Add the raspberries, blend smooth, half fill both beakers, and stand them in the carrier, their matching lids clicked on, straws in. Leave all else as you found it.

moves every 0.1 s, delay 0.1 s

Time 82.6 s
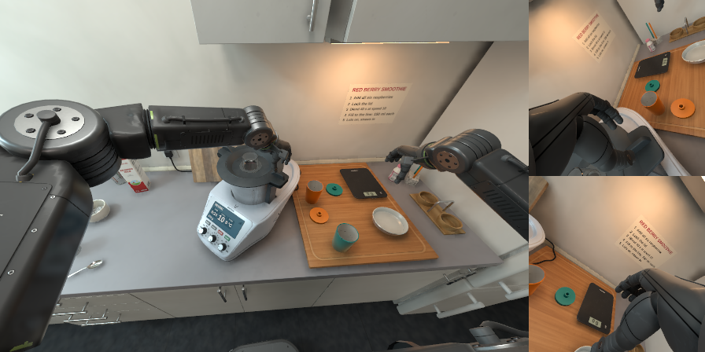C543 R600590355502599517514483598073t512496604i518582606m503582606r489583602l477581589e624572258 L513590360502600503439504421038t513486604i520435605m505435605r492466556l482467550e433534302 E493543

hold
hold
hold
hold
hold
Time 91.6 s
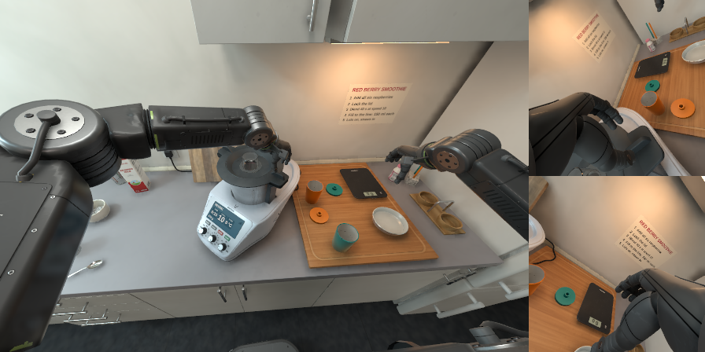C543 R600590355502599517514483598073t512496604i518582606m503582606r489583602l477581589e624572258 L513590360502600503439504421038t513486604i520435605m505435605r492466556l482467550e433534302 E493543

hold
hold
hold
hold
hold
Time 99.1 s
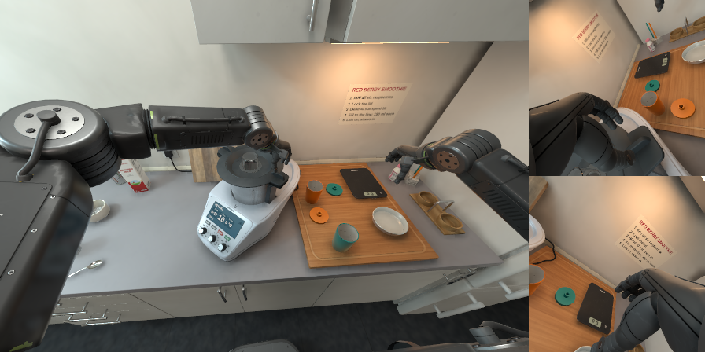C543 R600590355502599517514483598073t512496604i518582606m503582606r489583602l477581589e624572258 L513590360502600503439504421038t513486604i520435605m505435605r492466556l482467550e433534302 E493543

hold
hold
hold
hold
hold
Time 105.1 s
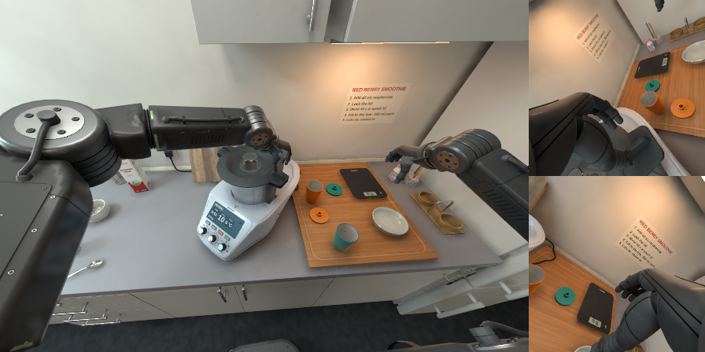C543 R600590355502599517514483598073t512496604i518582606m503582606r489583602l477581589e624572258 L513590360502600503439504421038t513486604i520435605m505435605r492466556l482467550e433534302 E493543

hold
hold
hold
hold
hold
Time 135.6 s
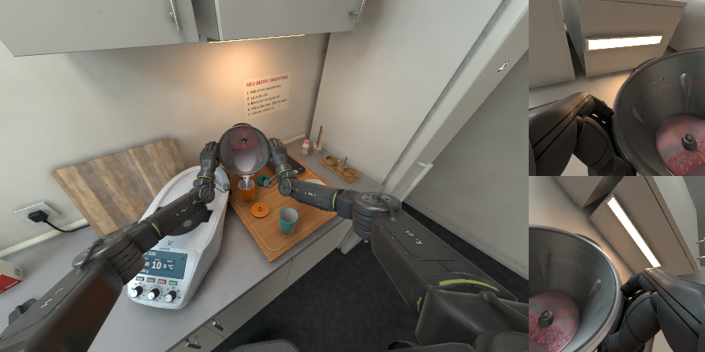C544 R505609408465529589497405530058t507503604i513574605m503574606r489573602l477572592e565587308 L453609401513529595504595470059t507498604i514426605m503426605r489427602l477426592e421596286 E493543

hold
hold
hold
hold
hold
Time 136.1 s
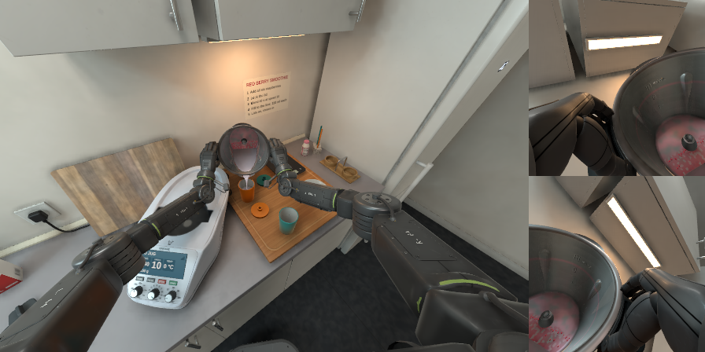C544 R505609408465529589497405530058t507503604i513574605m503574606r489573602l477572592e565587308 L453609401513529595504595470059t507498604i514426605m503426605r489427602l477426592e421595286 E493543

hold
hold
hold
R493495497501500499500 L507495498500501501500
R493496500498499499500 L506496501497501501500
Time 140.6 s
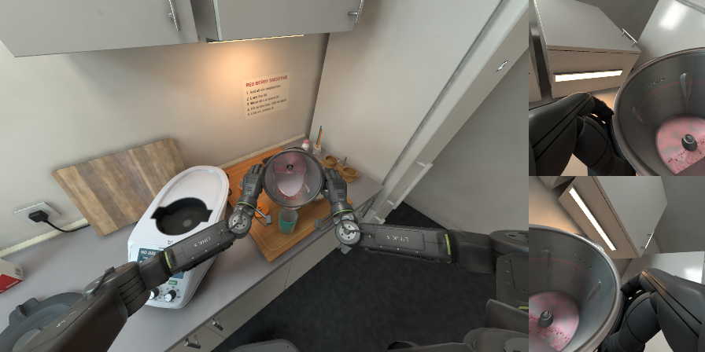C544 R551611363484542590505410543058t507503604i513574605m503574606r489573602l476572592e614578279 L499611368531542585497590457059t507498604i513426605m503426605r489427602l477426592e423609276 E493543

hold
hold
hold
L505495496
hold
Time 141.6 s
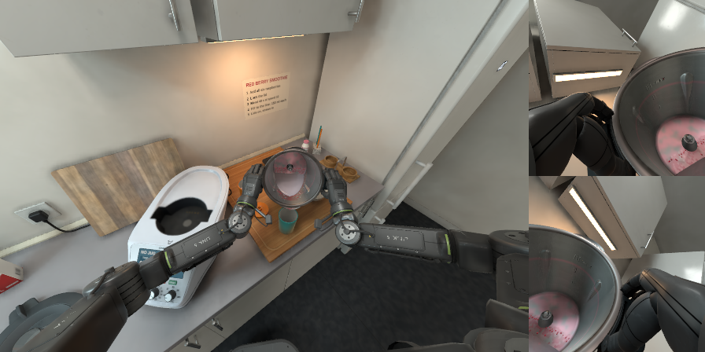C544 R551611363484541590505410543058t507503604i513574605m503574606r489573602l476572592e614578279 L499611368531542585497590457059t506498604i513426605m503426605r489427602l477426592e423609276 E493543

R492496496505499499500 L505496495505501501500
R492498494507499499500 L505498493508501500500
R492499493510499498500 L504499491510501500500
R493499493511499498500 L505499490511502500500
R492498493510499498500 L505498491509501500500
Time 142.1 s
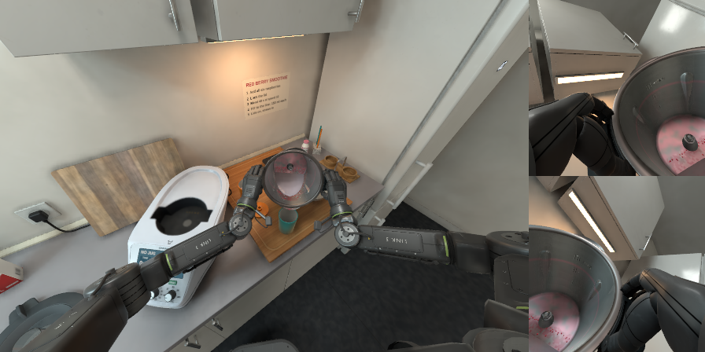C544 R551611362484538591505408539058t507503604i513574605m503574606r489573602l476572592e613579279 L499611367531538587498592461059t507498604i513426605m503426605r489427602l477426592e423610275 E493543

Re495511500 L505497492508501500500
R493496495506499499500 L505496493
R493495496 L505495493506501500500
R493495495506499499500e496510499
Re496510499 L505495494505501500500
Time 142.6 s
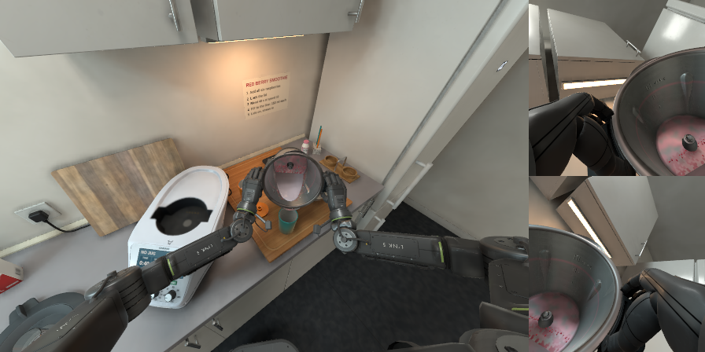C544 R551612361484532593504406533058t507503604i513574605m503574606r489573602l476572592e613582278 L499612366531532589498594467059t507498604i513426605m503426605r489427602l477426592e423610274 E493543

R493495496505500498500 L505495494505501501500
R493495496505500498500e496509499 L505495494505501501500
R492495495505499498500e495510499 L504494494506501501500
R492495495506499499500e496510498 L504494494
Re496509499 L505495494505501500500
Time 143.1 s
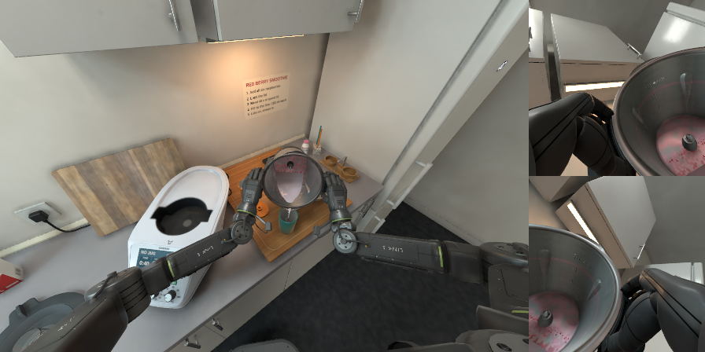C544 R551612360485529594503405530058t507503604i513574605m503574606r489573602l476572592e613584276 L499612365531529590498595470059t507498604i513426605m503426605r489427602l477426592e423611274 E493543

R493495496505499499500 L505495494505501500500
R493495496505499499500e496509499 L505495494506501500500
R493495496505499498500e496509499 L505495494
R493495496506499498500e495510498 L505495494505501500500
R493495496e495509499 L505495494505501501500
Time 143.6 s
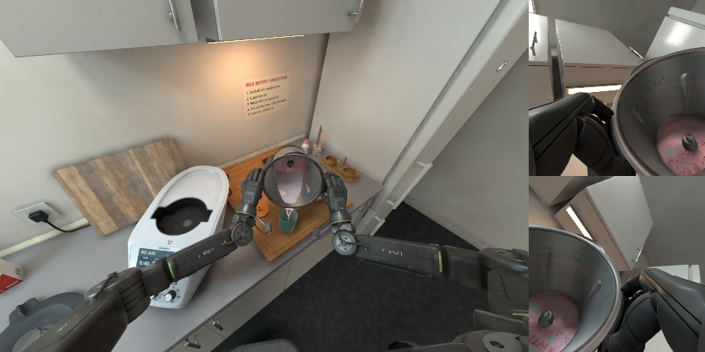C544 R551611359484526595503404527058t507503604i513574605m503574606r489573602l476572592e612587274 L499611364532526591499596473059t507498604i513426605m503426605r489427602l477426592e423611274 E493543

R493495496505500499500e495509499 L505495494505501501500
R493495496505500499500e495510499 L505495494505501501500
R493495496e495509499 L505495495505501500500
Re496508499 L505495495
R493496497504499499500
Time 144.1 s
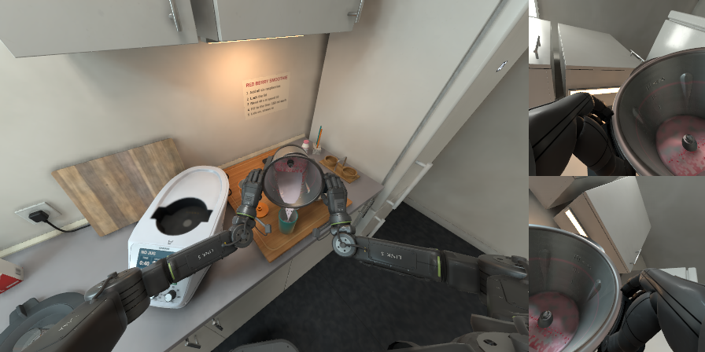C543 R551611359485523596503403524058t507503604i513574605m503574606r489573602l476572592e612589273 L499611363532523592499597476059t507498604i513426605m503426605r489427602l477426592e423611274 E493543

hold
hold
hold
hold
hold
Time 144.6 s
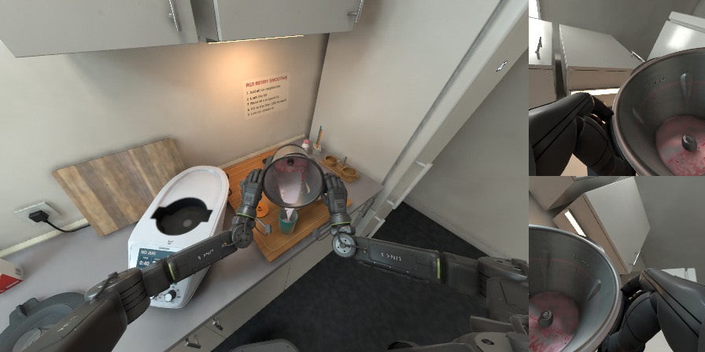C543 R551611358484522596503403523058t507503604i513574605m503574606r489573602l476572592e612590272 L499611363532523592499597477059t506498604i513426605m503426605r489427602l477426592e423611274 E493543

hold
hold
hold
hold
hold
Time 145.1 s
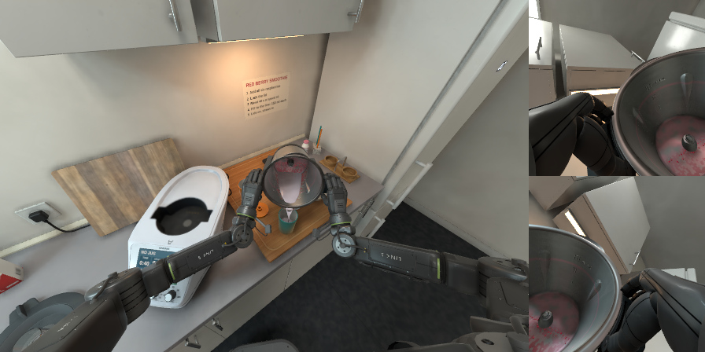C543 R551611358484522596503403523058t507503604i513574605m503574606r489573602l476572592e612590272 L499611363532523592499597477059t506498604i513426605m503426605r489427602l477426592e423611274 E493543

hold
hold
hold
R493495497 L505495495504501501500
R493495496504499498500e496507500
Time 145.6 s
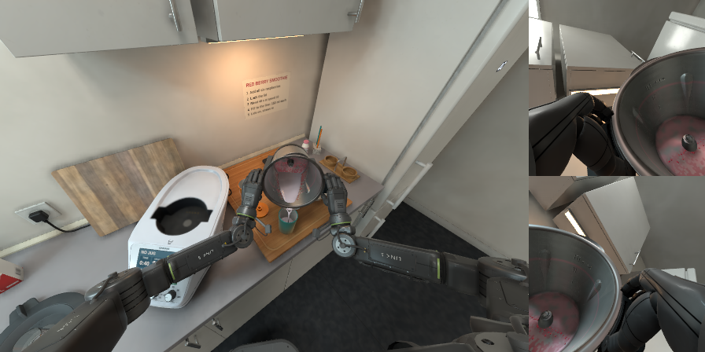C543 R551611358484522596503403523058t507503604i513574605m503574606r489573602l476572592e612590272 L499611363532522592499597477059t506498604i513426605m503426605r489427602l477426592e423611274 E493543

hold
L505496496504501501500
hold
R493496498503500499500 L505496496
hold
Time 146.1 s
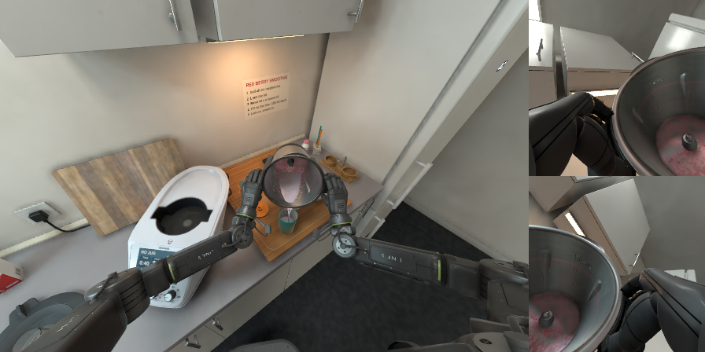C543 R551611358484521596503402522058t507503604i513574605m503574606r489572602l476572592e612590271 L498611363532521592499598478059t507498604i513426605m503426605r489427602l477426592e423611274 E493543

hold
hold
L505495496
hold
hold
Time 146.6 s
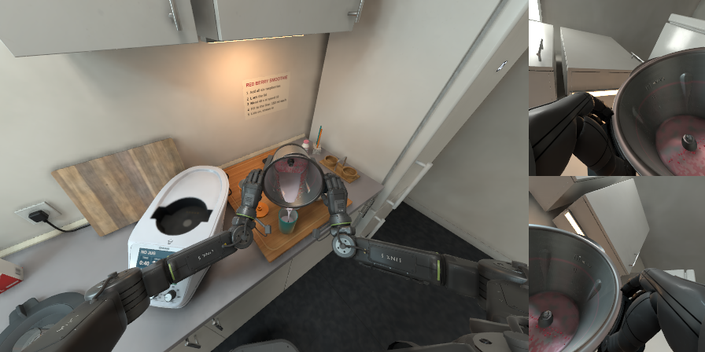C543 R551611358485521597503402522058t507503604i513574605m503574606r489573602l476572592e612591271 L499611363532521592499598478059t507498604i513426605m503426605r489427602l477426592e423611274 E493543

hold
hold
hold
hold
hold
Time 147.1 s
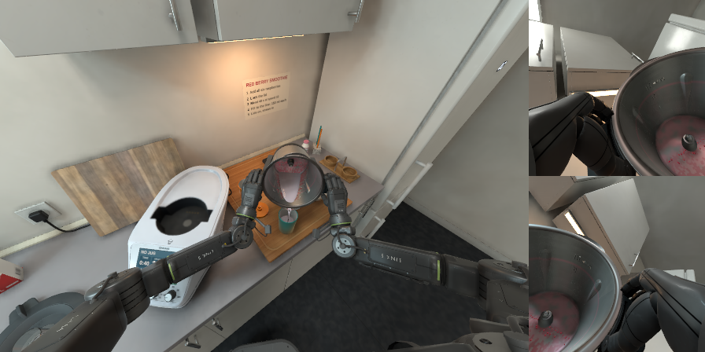C543 R551611358485521597503402522058t507503604i513574605m503574606r489573602l476572592e612591271 L499611363532521592499598478059t507498604i513426605m503426605r489427602l477426592e423611274 E493543

hold
hold
hold
hold
hold
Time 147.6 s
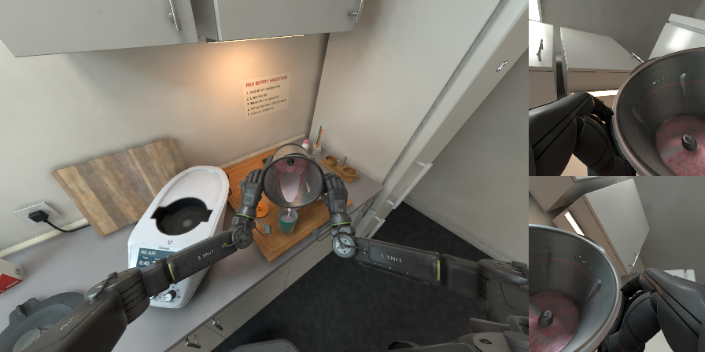C543 R551611358485521597503402522058t507503604i513574605m503574606r489573602l476572592e612591271 L499611363532521592499598478059t507498604i513426605m503426605r489427602l477426592e423611274 E493543

hold
hold
hold
hold
hold
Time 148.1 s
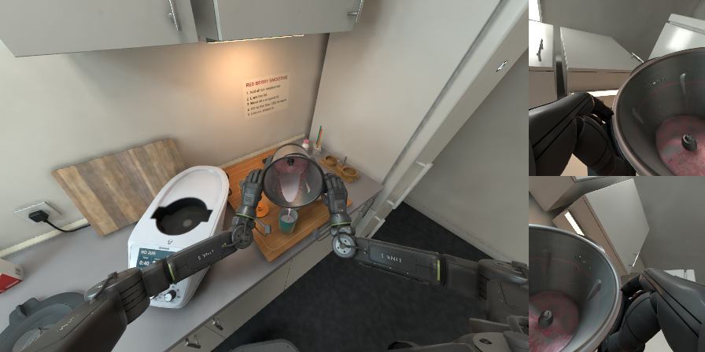C543 R551611358485521597503402522058t507503604i513574605m503574606r489573602l476572592e612591271 L499611363532521592499598478059t507498604i513426605m503426605r489427602l477426592e423611274 E493543

hold
hold
hold
hold
R494496501500499499500 L505496500499501501500
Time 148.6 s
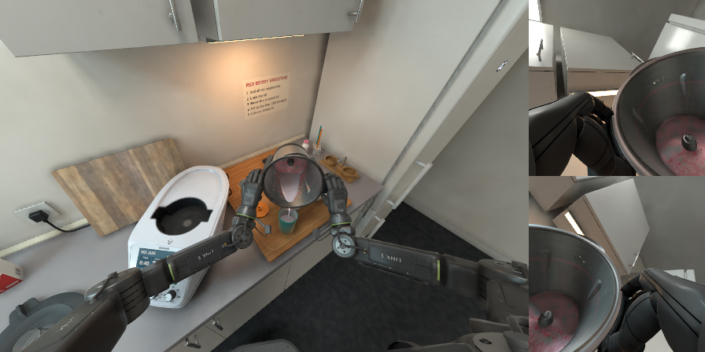C543 R551611358485521597503402522058t507503604i513574605m503574606r489573602l476572592e612591271 L499611363532521592499598478059t507498604i513426605m503426605r489427602l477426592e423611274 E493543

R494497505496499499500 L505497503496501501500
R494498508492499500500 L506498507492501501500
R494498510489499500500 L506498508490501502500
R494497509490499500500 L506497507490501502500
R494495507492499500500 L506495505492501502500
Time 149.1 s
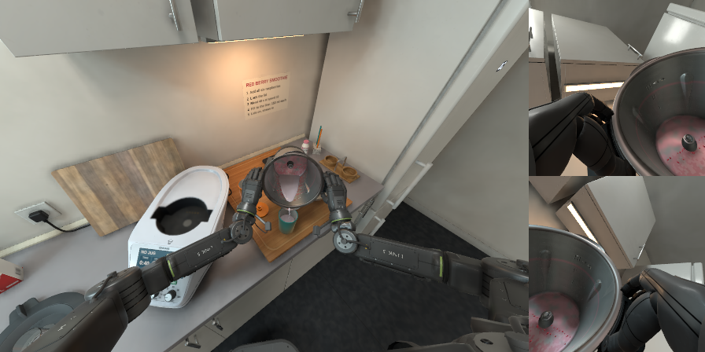C543 R551612361484531594504405532058t507503604i513574605m503574606r489573602l476572592e613589272 L499612366532531590498595468059t507498604i513426605m503426605r489427602l477426592e424611275 E493543

R494494504495500499500 L506494502495501501500
R494493502497500499500 L506493500497501501500
R494492502496499499500 L506492500496501501500
R494490502494499500500 L505490501494501501500
R494486502491499500500 L505485500491501501500e499488512
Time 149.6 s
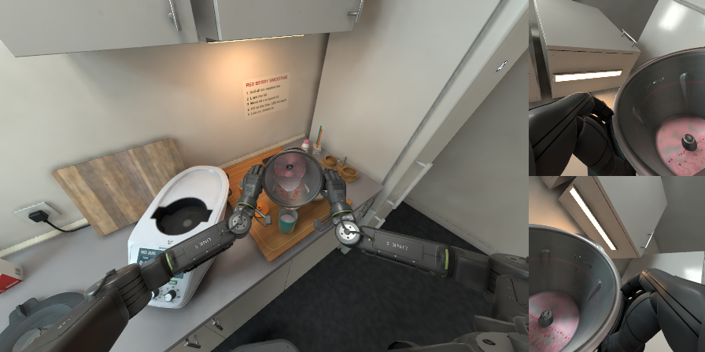C543 R551612364484542589505410543058t507503604i513574605m503574606r489573602l476572592e614587272 L499612368531542585497590456059t507498604i513426605m503426605r489427602l477426592e424610276 E493543

R494480500487499501500 L505479498488501502500e495482516
R493472492484499501500 L504471490485501502500e489476518
R492465482482499501500 L503465481482501502500
R486461474482499501500 L498462473481502502500
R479461472483499501500 L490461470482502502500
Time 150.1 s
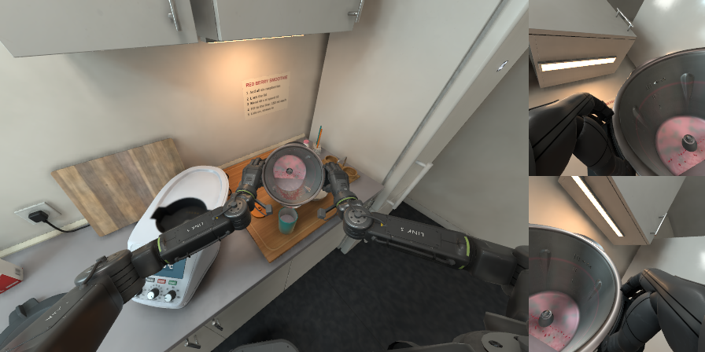C544 R551605363483560578507422562058t507503604i513574605m503574606r489573602l476572592e617578271 L499605367530560574496578438059t506498604i514426605m503426605r489426602l477425592e419602281 E493543

R465464476484498500500 L476464473483502502500
R451468482484497500500 L463468480485501502500e463464501
R439472488485497500500e469510548 L451472486486501502500e457462494
R434474492487497500500 L445474490487501501500e456462488
R439477493489497500500e457505553 L451477491489501501500
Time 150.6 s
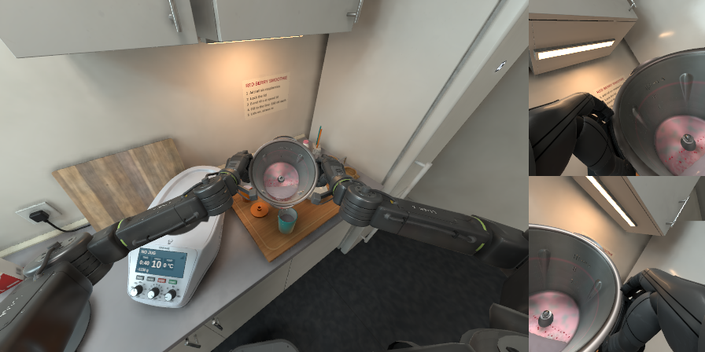C543 R539593355481578559509442581058t506503604i513574605m503574606r489573602l476572592e615575279 L486593359528578555495559419059t507497604i514426605m503426605r489426602l477425592e405588283 E493543

R447480493491496500500e464482548 L460479491491501501500
R455482493493496500500e471450544 L469482491493501501500
R458482494493497500500e470429542 L470482492493501501500
R452480494491498500500e458419541 L462480492491501501500
R442477494489497500500e446427538 L452478492488501501500
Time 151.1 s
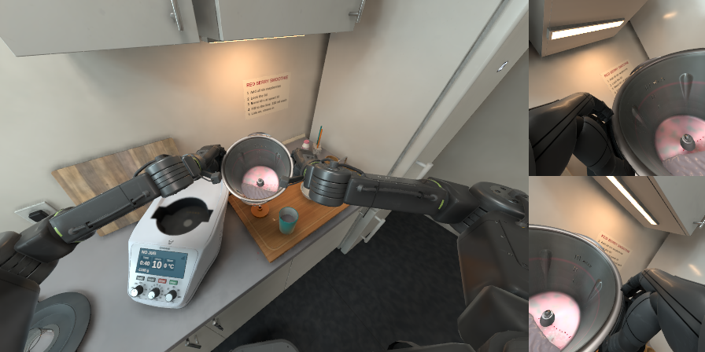C543 R519587353478587545508455589058t506503604i512574605m502574606r489573602l476572592e602564298 L467587356527587542496545411059t505497604i513426605m502426605r489426602l477425592e392576276 E493543

R434476494487497499500e440432532 L444476492487501501500
R430476494486497499500e433439525 L440476491487501501500
R429479493486497500500e431442517 L440479491487501501500
R430482492487497501500e429446509 L441482490487501501500
R431488492488497501500e428451502 L441488490487501500500
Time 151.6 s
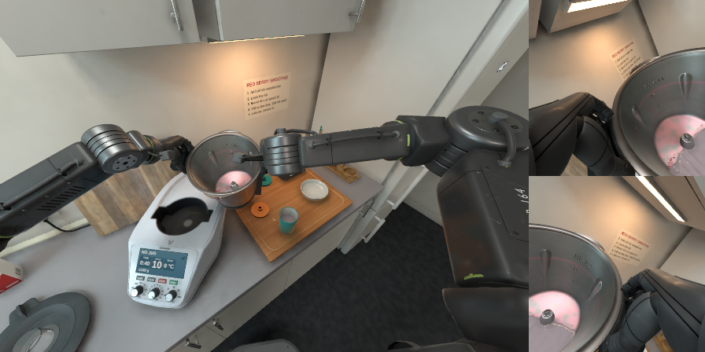C544 R495580351478594526506474596058t506503604i513574605m502574606r489573602l476572592e580536310 L443580354525594524497526403059t506497604i513426605m502426605r489426602l477425592e382565266 E493543

R431492492488497501500e425459497 L441492491488501500500
R430495493489497501500e426474496 L440495492488501500500
R430496493489497501500e430492498 L441497492489500501500
R434500493490497501500e436506499 L445500492489500501500
R443505493491497501500 L453505493491501501500
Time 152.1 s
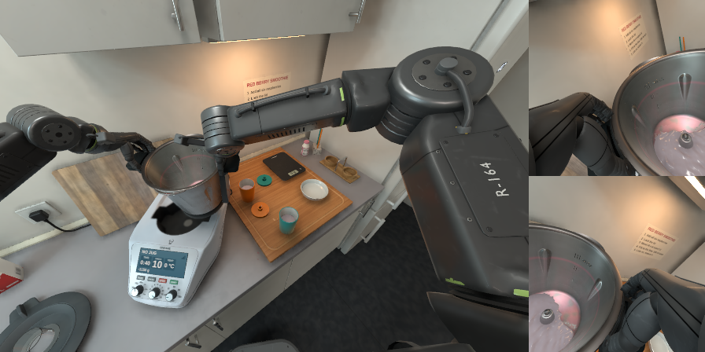C543 R467578349477597508505493600058t506503604i513574605m503574606r489573602l476572592e551522311 L415578351525597506498507400059t506497604i513426605m502425605r489426602l477425592e377560257 E493543

R458513494493497501500 L468512494493501501500
R473518495e471524504 L483518496
R485518495498498501500e483524505 L496518497498502500500
R493514496e490521505 L504514498499502500500
hold
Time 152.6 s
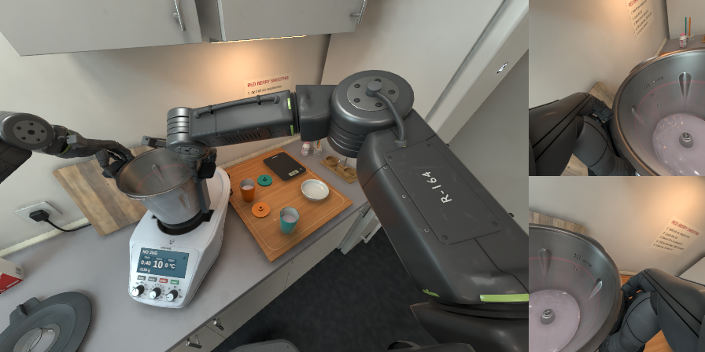C543 R452585348476597498504503600058t506503604i513574605m503575606r489573602l477572592e537529312 L399585349524597497499497400059t506497604i513426605m502425605r489426602l477425592e377560255 E493543

L508501497
hold
hold
hold
R497497496
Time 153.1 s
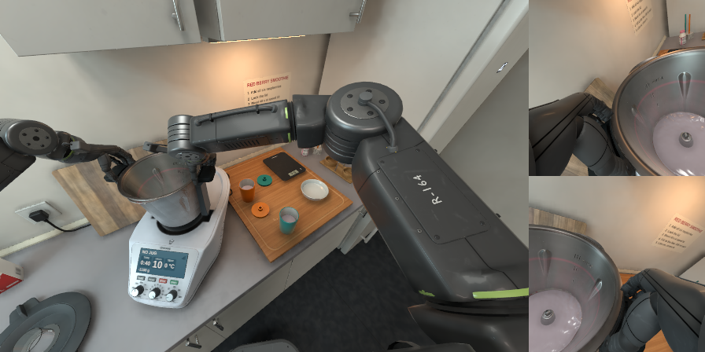C543 R451587348476597497504504600058t506503604i513574605m503575606r489574602l477572592e536532312 L399588348524597496499496400059t507497604i513425605m502425605r489426602l477425592e376561254 E493543

L508496499
hold
hold
hold
hold
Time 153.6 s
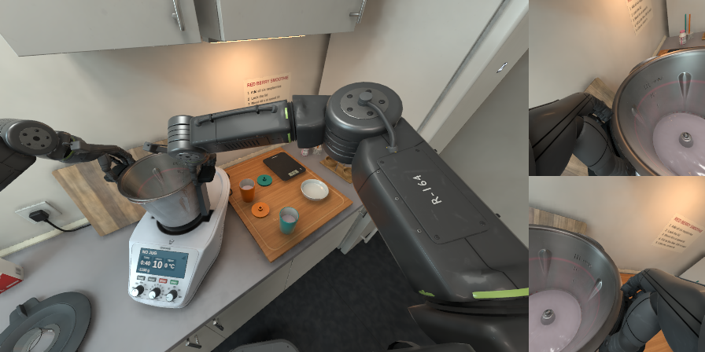C543 R451587348476597497504504600058t506503604i513574605m503575606r489574602l477572592e536532312 L399588349524597496499496400059t506497604i513426605m502425605r489426602l477425592e376561254 E493543

hold
hold
hold
hold
hold
